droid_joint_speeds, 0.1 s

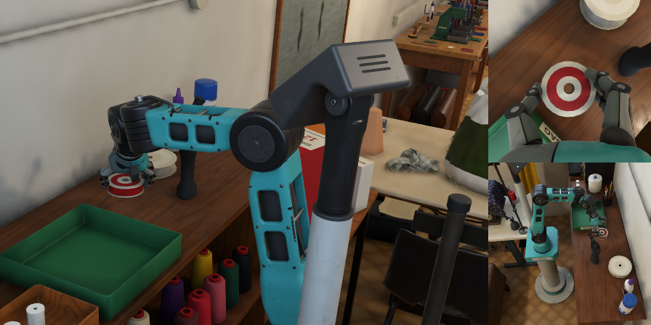R joints -2 7 101 38 41 98, 474 -139 82, 38 -45 -81, -66 -74 10, 73, tips 0 -46 122, 19 28 123, 0 42 123, -19 39 123. Camera -227 869 669, 36 -84 -40, -90 -42 7

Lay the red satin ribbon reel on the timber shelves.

[0.13, 0.05, 0.15, -0.24, -0.18, 0.00, 0.45, 0.000, 0.000, 0.000, 0.000, 0.000, 0.000, 0.000, 0.000, 0.000, 0.000, 0.000, 0.000]
